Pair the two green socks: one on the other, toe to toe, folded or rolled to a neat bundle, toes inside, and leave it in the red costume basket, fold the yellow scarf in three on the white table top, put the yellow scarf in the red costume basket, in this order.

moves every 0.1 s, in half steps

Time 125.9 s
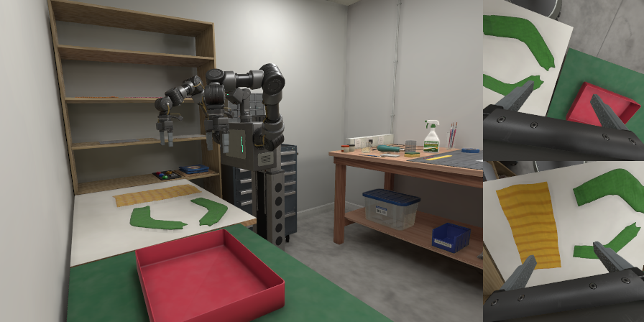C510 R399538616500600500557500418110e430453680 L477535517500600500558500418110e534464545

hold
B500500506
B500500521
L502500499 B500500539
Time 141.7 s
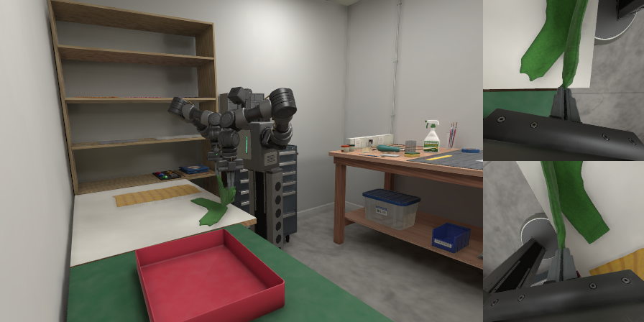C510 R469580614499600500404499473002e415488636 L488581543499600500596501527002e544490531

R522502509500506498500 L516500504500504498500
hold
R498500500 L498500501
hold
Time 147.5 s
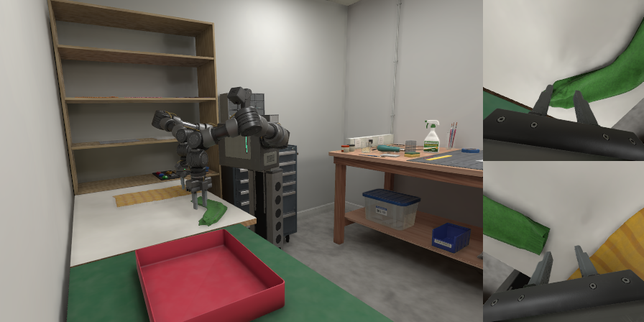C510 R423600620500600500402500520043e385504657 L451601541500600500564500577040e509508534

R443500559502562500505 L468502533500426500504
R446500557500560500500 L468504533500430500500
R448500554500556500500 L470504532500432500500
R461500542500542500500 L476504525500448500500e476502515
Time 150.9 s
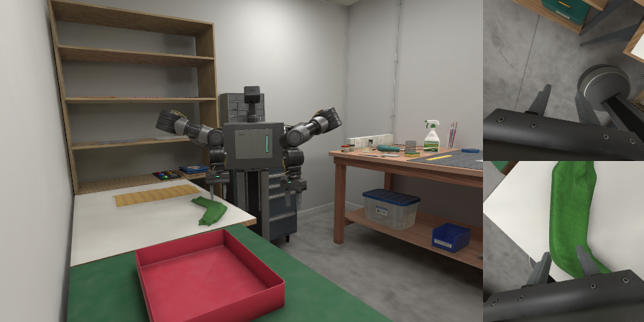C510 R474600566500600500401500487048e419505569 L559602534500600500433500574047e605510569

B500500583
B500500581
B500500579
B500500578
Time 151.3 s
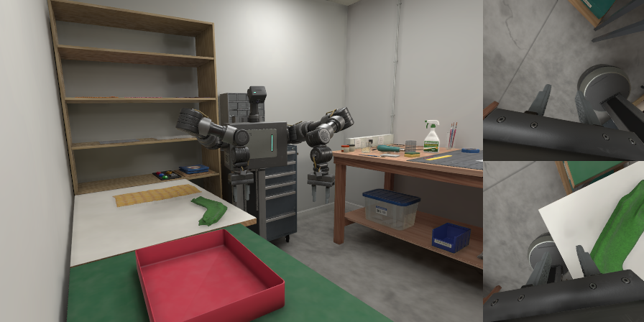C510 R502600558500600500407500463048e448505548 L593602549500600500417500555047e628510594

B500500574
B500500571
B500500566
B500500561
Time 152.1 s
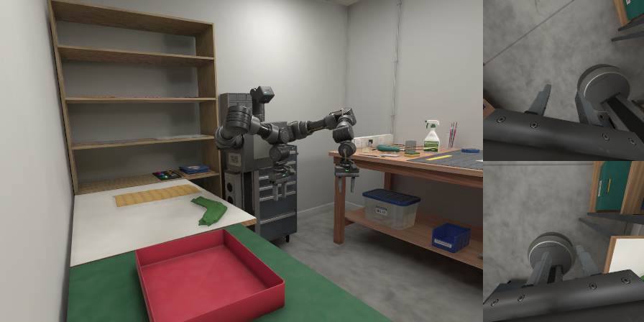C510 R546600561500600500428499431048e500505531 L634602586500600500402500520047e650510640

B500500534
L499498498 B500500528
B500500521
B500500514
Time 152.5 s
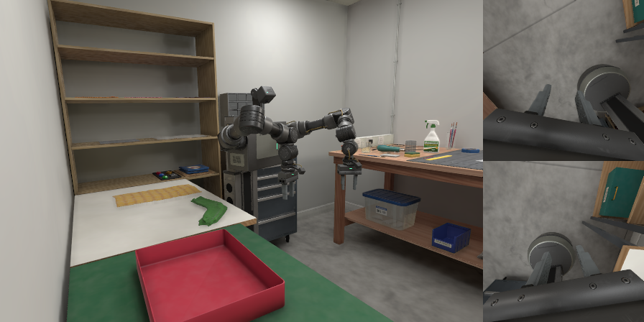C510 R556600564500600499434500425048e512505529 L641602596500600500401500512047e652510652

R498500500 L499500498 B500500507
B504500502
L498500500 B515500500
R500500498 B530500500
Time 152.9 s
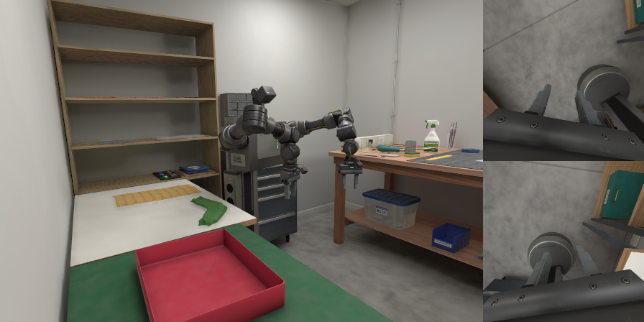C510 R558600563500600499435500424048e516506527 L643601596501600500401501510047e654510651

R505502495502500500500 B544500500
B553500499
B555500499
B552500500
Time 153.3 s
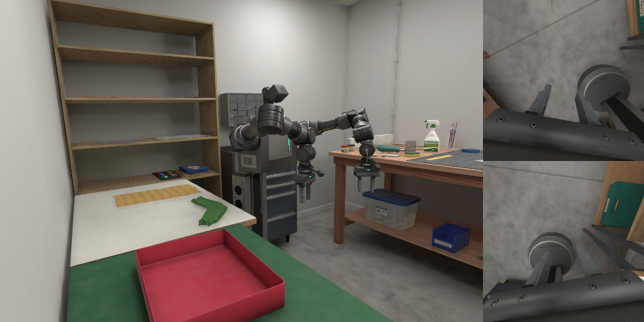C510 R574600546500600500435500424048e531506512 L659602580500600500401500510047e669510636

B544500500
B532500500
B517500500
B505500498
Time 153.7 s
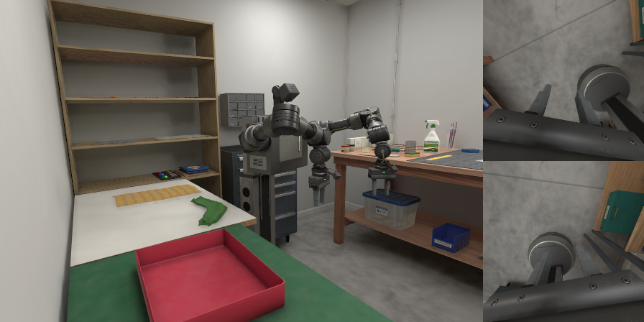C510 R585601536500600500435500424048e541506502 L669602569500600501401500510047e679510626

B499500494
B499500487
B500500480
R501504496 L501502494 B500500473
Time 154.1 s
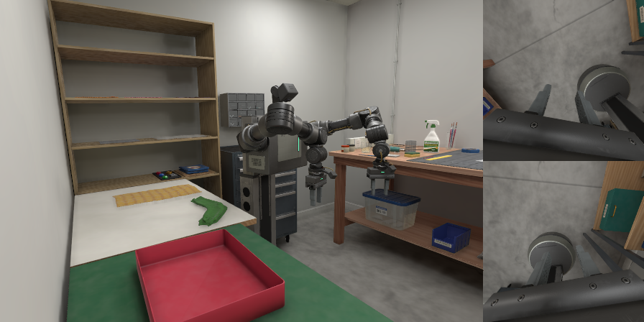C510 R580600535500600500432500426048e536505502 L666602566500600500401500514047e678510621

B500500467
B500500462
B500500457
B500500451
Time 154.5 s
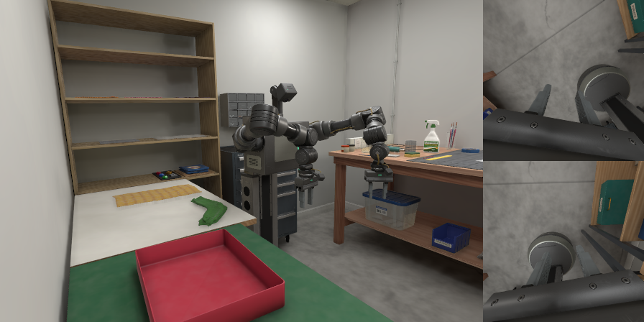C510 R567600532500600500424500434048e519506504 L655602552500600500403500525047e674510606

B500500445
R498500500 L498500500 B500500441
B500500436
B500500432
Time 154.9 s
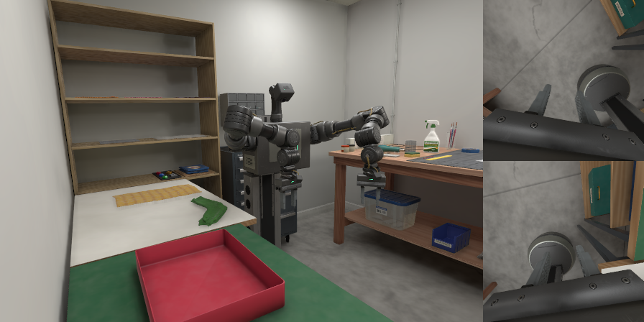C510 R546600530500600500414500449048e494506511 L637602534500600500409500542047e665510583

L498500500 B500500429
B500500426
R498500500500502500500 L498500500500502500500 B500500423
B500500420
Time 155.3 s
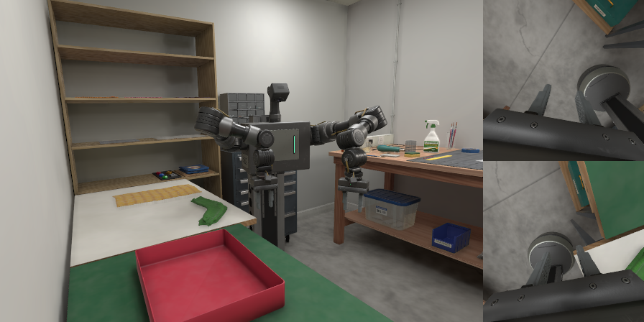C510 R520600533500600500405500470048e465506526 L609602516500600500421500562047e648510558

B500500418
B500500416
B500500416
B500500416
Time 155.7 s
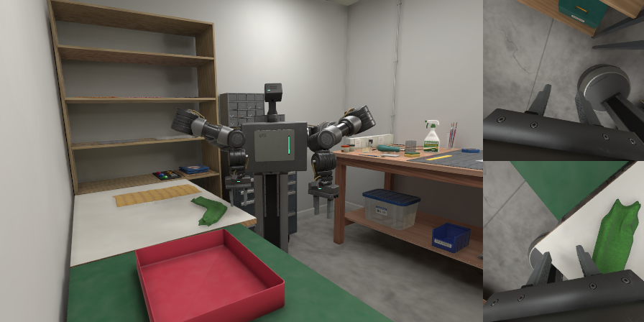C510 R492600543500600500400500496048e437506550 L574602504500600500440500580047e622510535

B500500415
B500500417
B500500419
B500500420
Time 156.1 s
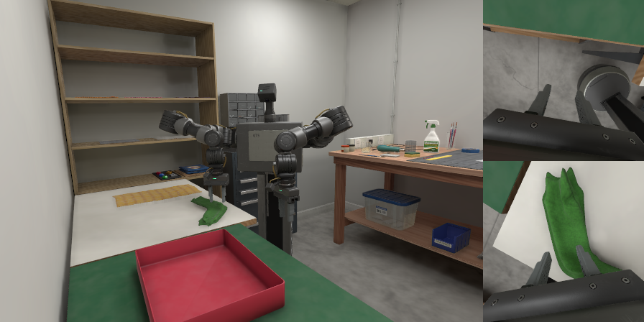C510 R468600560500600500402500521048e416506581 L537602501500600500462500593047e591510519

R502498500 B500500422
B500500425
B500500427
B500500431
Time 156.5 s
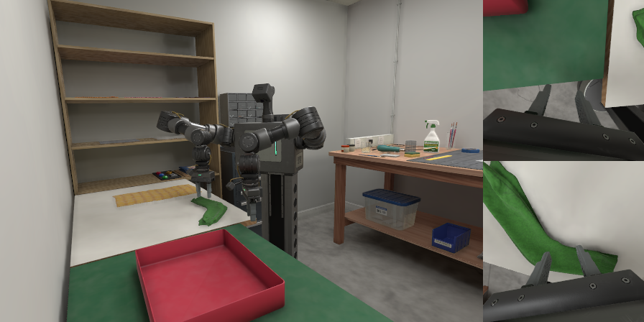C510 R450600580500600500410500543048e405506612 L504602507500600500485500599047e561510512

B500500436
L502500499 B500500440
B500500444
B500500450
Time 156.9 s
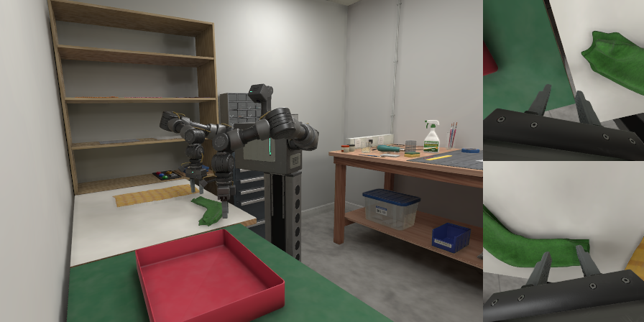C510 R439600599500600500419500559048e401506639 L479602517500600500503500600047e536510511

B500500455
B500500462
R502500499 L502500499 B500500467
B500500473
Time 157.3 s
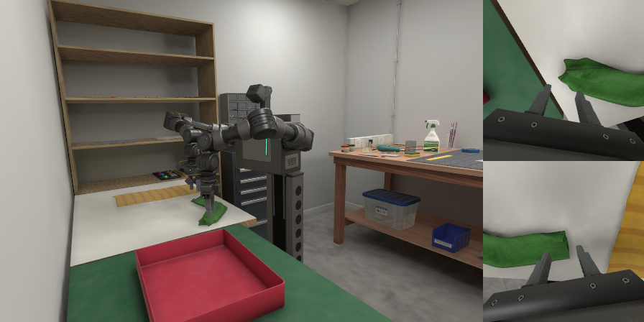C510 R435600612500600500427500569048e402506657 L464602526500600500515500599047e519510513

R500500498 B500500479
R500500498500498500500 L502500500500498500500 B500500485
L502500499 B500500492
hold
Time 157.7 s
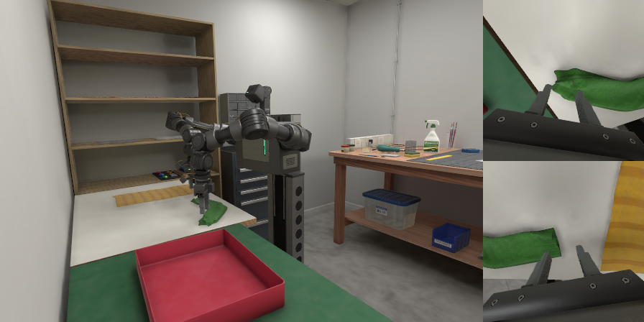C510 R433600618500600500430500572048e402506664 L459602530500600500519500598047e513510515

R502498499
hold
hold
hold
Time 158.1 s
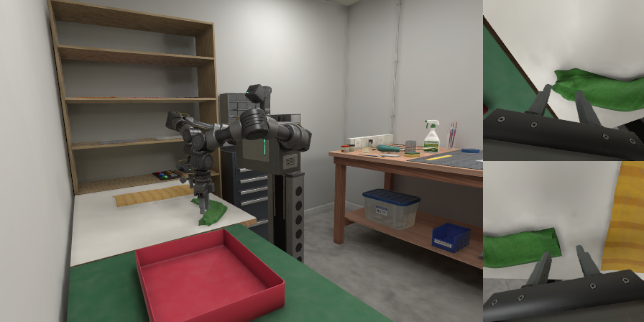C510 R433600617500600500430500571048e402506663 L459602530500600500519500598047e513510514

L500516498506500499500
L501534496511502498500
L501554494515502497500
L501562494513502497500
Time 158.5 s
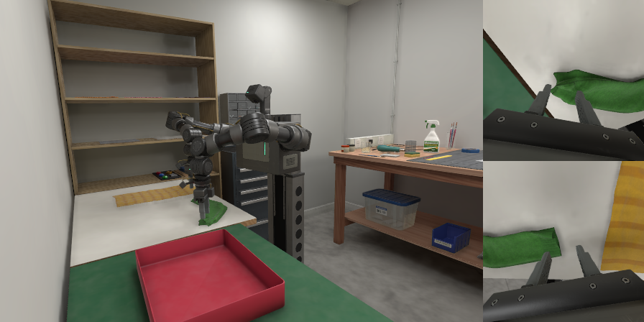C510 R433600617500600500430500571048e402506663 L459608529502600506520494598047e513515513

L501554496509500498500
L500532498504500501484
L500514502
L501508502500500500468
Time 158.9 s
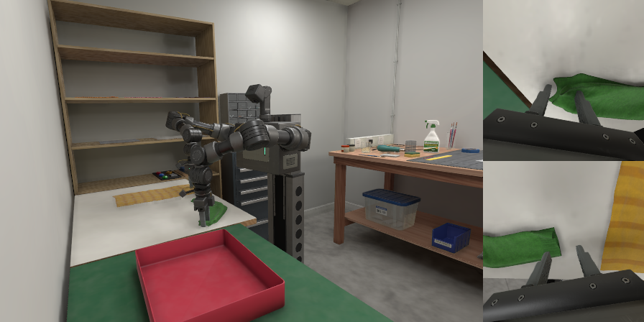C510 R433600617500600500430500571048e402506663 L459615528502600510520490597039e513520512

L501508506
L501508504500500500490
L501508502500500500492
L501508502500500500493
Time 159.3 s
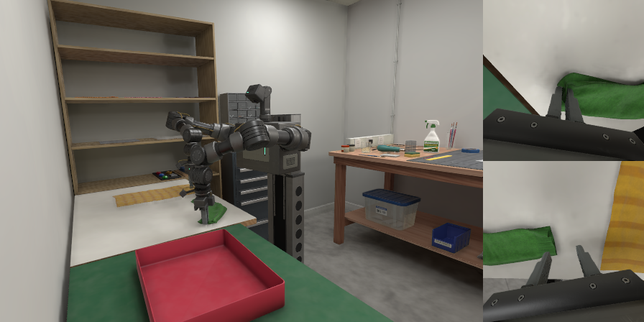C510 R433600618500600500430500571048e402506663 L459615530502599511520489597006e513520512

L502508500498500500495
L501508502
hold
hold
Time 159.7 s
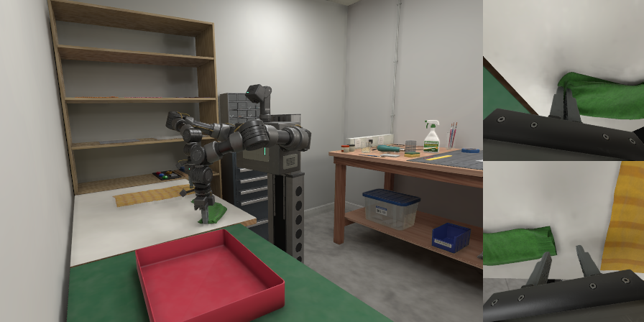C510 R433600617500600500430500571048e402506663 L459615530502599510521490597004e513520512

hold
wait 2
L504498509
L507484524500498500500
L509464541498494500500
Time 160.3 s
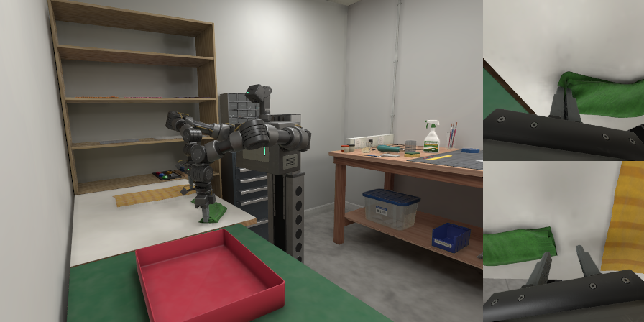C510 R433600617500600500430500571048e402506663 L460613533502599510520490598003e513519512

L512444554496488499500
L514436563494484499500
L514436565496482499500
L512440564496482499500
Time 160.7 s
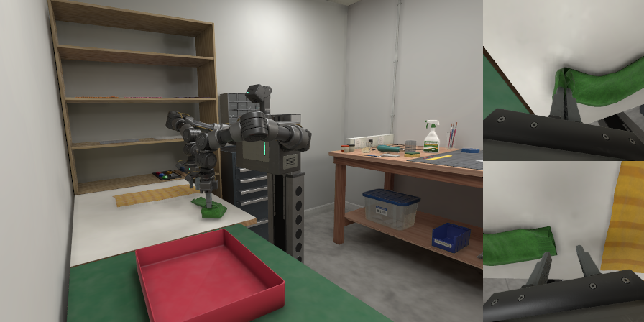C510 R433600617500600500430500571048e402506663 L462600546501600507509493599003e513512514

L509446566494482499500e484450531
L505470573494482499500e473452543
L502498581494482499500e462476547
L496526579496480501500
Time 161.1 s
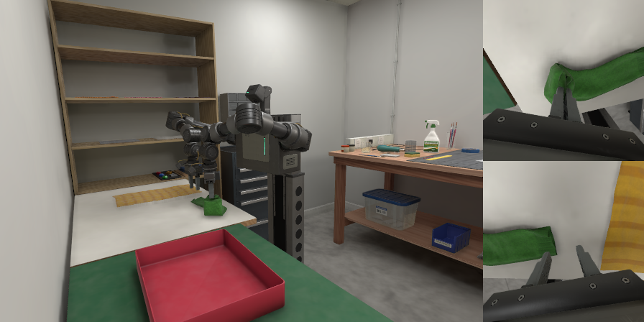C510 R433600617500600500430500571048e402506663 L463596561501600503496497600003e508504522

L489544573496480501500
L488554569496482501500
L488550567496486501500
L491540555
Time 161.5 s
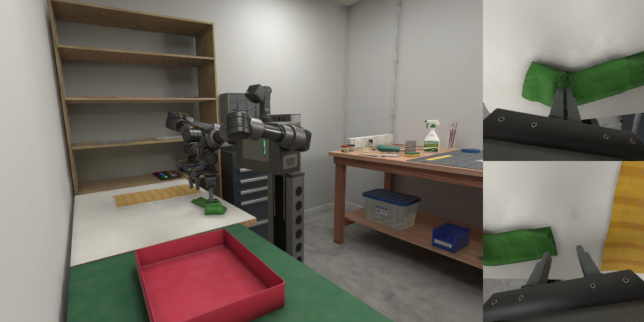C510 R433600617500600500430500571048e402506663 L461606575500600500485500599003e498511531

L495530540
L498516518500498500500
hold
hold
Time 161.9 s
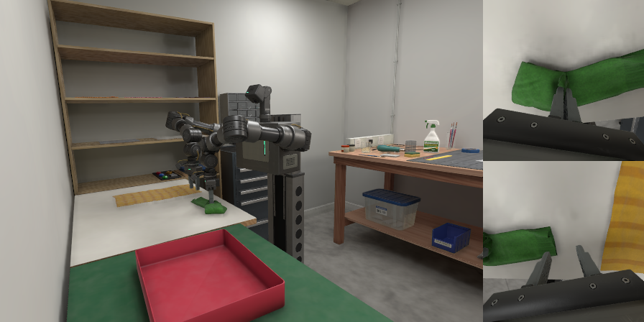C510 R433600617500600500430500571048e402506663 L461609579500600500484500599003e494515535

hold
hold
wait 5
L500500500500500500513
L499500504
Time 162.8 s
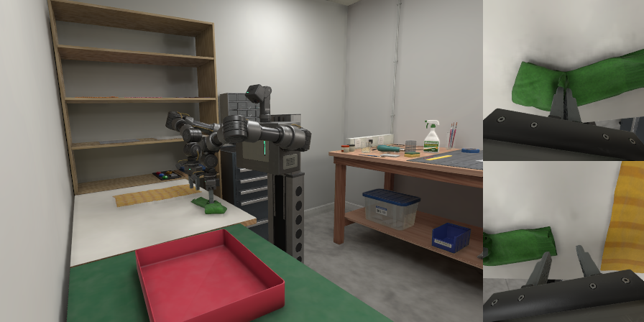C510 R433600617500600500430500571048e402506663 L461609579500600500485500599006e494515535

L499500506500500500526
L500500510
L500496508
L501484506
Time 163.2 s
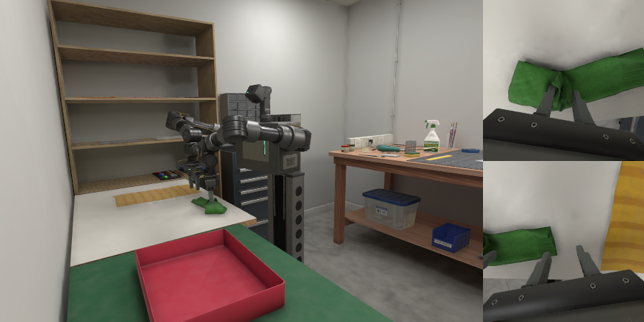C510 R433600617500600500430500571048e402506663 L460609580500600500485500599032e494515536

R502502499 L500466500
R503502495 L502438490
R504504493 L504416476500496500503e530432486
R504504491 L508422447500482500500e547420474
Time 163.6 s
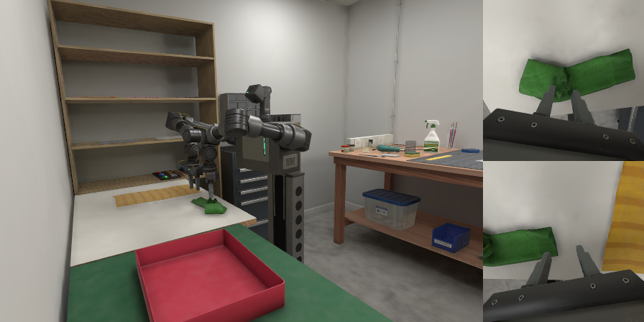C510 R434601616500600500430500571048e403506662 L460597578500600500484500599034e497506535

R506504493 L515444419500464500515e558440456
R506504493 L517470401500444500500e559474442
R504506491 L518486397500432500515
R504506491 L516494395500424500500
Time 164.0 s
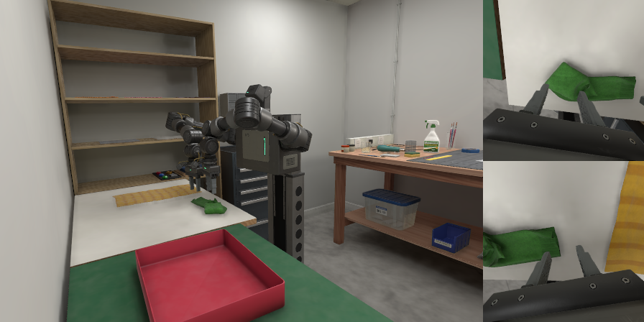C510 R435602615500600500430500571048e403507660 L464589560500600500450500587064e509499524

R504504493 L518494397500422500515e554490453
R504504493 L517494399500424500500e552486461
R503504495 L518492397500424500515
R503504495 L516494397500424500500
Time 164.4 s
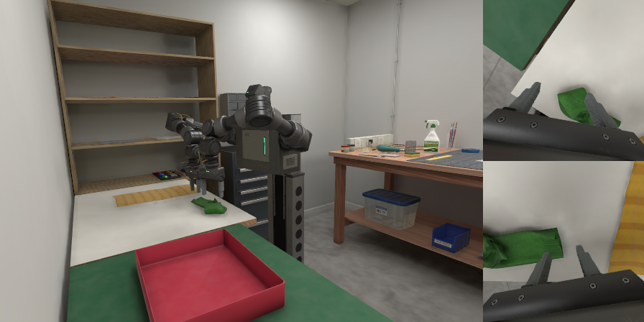C510 R435603613500600500430500571048e403508658 L467588539500600500412500548093e520498514

R504504493 L517496399500424500513
R504504493 L516496403500428500500e537500476
R503504495 L516496413498436500504e530488486
R503502497 L511494437498452500500e518492492
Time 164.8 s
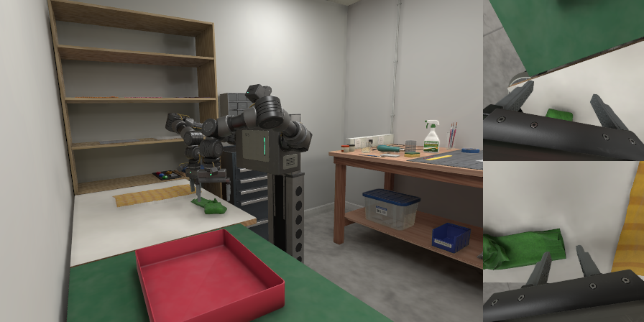C510 R436603612500600500430500571048e404508657 L470587519500600501400500499110e528498508

R502502499 L505496460500470500500e512498494
L503498480500486500500e505502497
hold
hold
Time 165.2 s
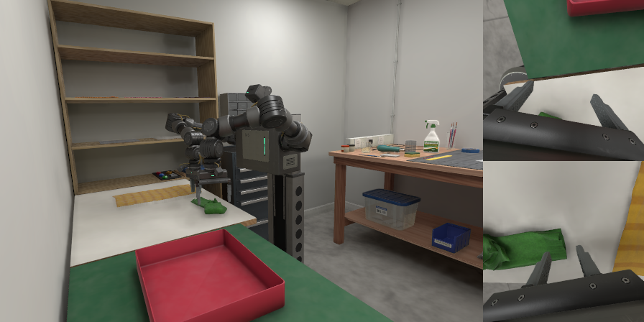C510 R436604612500600500430500571048e404508656 L471587513500600501401500484110e530498507

L500500502500500500500
hold
R501506496499502498500
R506520493495504495500
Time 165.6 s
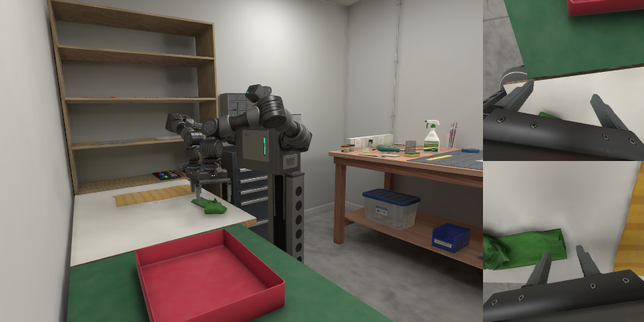C510 R436604611501600499430501572048e403509656 L471587514500600501401500484110e530499507

R506536491490508491500
R506552493488508491500
R503552497492506492500
R502540499495504495500
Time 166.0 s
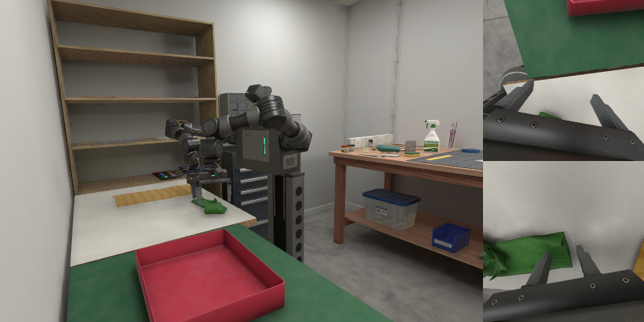C510 R437613610506600493434509575048e400518659 L471587514500600501401500484110e530499507

R500520498498502500483
R502510499
R505510495499500498469
R506508493499500498500
